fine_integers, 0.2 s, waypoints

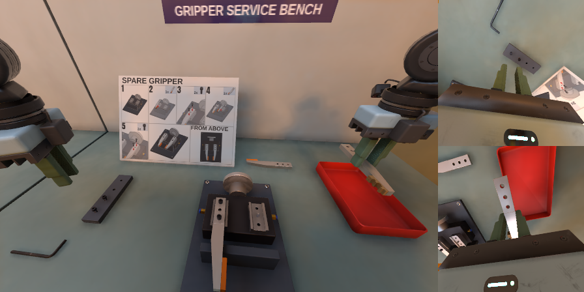R 491 -328 147, 0 0 -100, -8 -100 0, 21. L 447 310 145, 0 0 -100, 96 28 0, 19. Base. Head 0 35. Camera 225 0 374, 82 0 -57, 0 -100 0
49053,-32754,14662,31348,-1224,-74,2107,44709,31042,14541,18808,25107,-21,1866,0,0,0,17,6121

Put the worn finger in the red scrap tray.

52065,-39749,11662,31312,-1152,40,35,44637,31054,14588,18812,25112,-23,1866,-35,95,9,-82,6136
